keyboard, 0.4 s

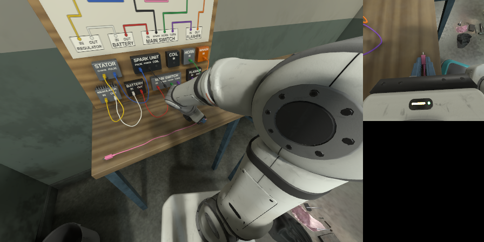R 105 420 438, 55 78 29, 47 0 -88, 11. Base. Camera 1255, 0 70 71, 100 0 0

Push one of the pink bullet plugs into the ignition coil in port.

> a6 r15 s1 x11
